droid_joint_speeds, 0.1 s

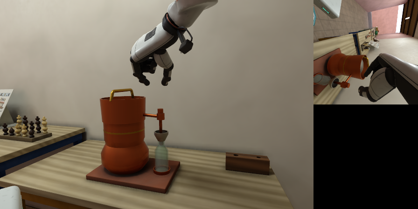R joints 12 7 100 -89 -107 45, 576 114 376, 55 49 -68, -65 76 3, 22, tips 21 36 177, 21 97 178, 9 61 105, -14 57 93, -30 55 84. Torso joints 413. Camera 204 -403 371, 58 80 -12, 81 -59 -2

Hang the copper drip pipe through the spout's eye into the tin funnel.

[0.02, -0.04, -0.01, 0.03, -0.06, 0.06, 0.84, 0.000, 0.000, 0.000, 0.000, 0.000, 0.000, 0.000, 0.000, 0.000, 0.000, 0.000, 0.000, 0.000, 0.000, 0.000, 0.000]
